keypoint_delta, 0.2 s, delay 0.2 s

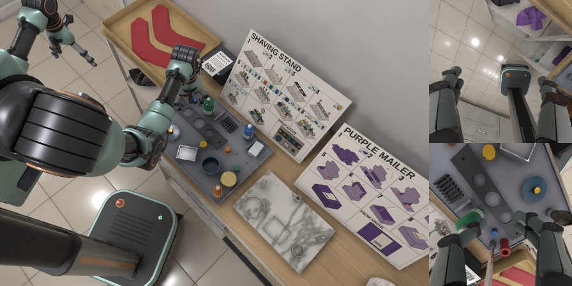R -89 921 574, 0 100 -7, -98 -2 -21, 47, tips 0 -32 146, 12 32 147, -12 32 147. L -512 844 727, 0 100 0, 94 0 -33, 126, tips 0 75 145, 12 -74 147, -12 -74 147. Base. Camera 1032, 0 91 41, 100 0 0

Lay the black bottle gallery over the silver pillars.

R494520499492501529531501473t500500500i500500500m500500501 L501500499499499501499499501 B500500500
